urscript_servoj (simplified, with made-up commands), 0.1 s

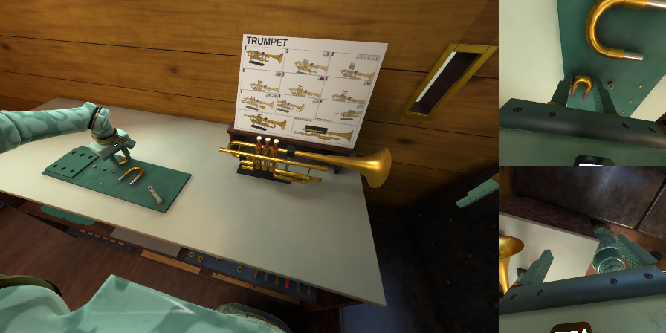R joints 90 79 -66 125 -130 133 -122, 361 -360 240, -1 0 -100, -87 -50 1, 110. L joints 97 67 -120 62 -107 70 56, 474 628 31, 5 20 -98, -98 21 -1, 37. Torso joints 331. Base. Head 15 48. Camera 145 21 525, 65 17 -74, 26 -97 0
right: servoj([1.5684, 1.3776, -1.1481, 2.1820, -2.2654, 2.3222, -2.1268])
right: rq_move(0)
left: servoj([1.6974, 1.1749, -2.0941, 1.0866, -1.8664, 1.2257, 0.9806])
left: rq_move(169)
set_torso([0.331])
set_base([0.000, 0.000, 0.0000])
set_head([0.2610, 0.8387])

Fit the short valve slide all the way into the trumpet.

left: servoj([1.7643, 1.2242, -2.0816, 1.1550, -1.8851, 1.2659, 0.9216])
left: rq_move(193)
set_head([0.2580, 0.8394])
